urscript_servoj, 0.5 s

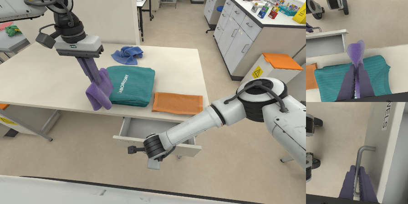R joints 77 1 -125 103 -124 65 29, 314 12 734, 18 0 -98, 98 -2 18, 11. L joints 112 49 -107 95 -76 89 -137, 486 271 1042, 0 0 -100, 1 100 0, 10. Torso joints 402. Base. Head 6 52. Camera 146 7 1364, 62 6 -78, 10 -100 0
servoj([1.3464, 0.0135, -2.1896, 1.8014, -2.1672, 1.1261, 0.5035]) # right
rq_move(233) # right
servoj([1.9519, 0.8582, -1.8647, 1.6539, -1.3263, 1.5508, -2.3949]) # left
rq_move(236) # left
set_torso([0.402])
set_base([0.000, 0.000, 0.0000])
set_head([0.0994, 0.9007])

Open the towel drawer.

servoj([1.3257, -0.0032, -2.1969, 1.8704, -2.1857, 1.1526, 0.5820]) # right
rq_move(255) # right
servoj([1.9538, 0.8592, -1.8642, 1.6557, -1.3256, 1.5520, -2.3910]) # left
rq_move(243) # left
set_base([0.000, 0.000, 0.0001])
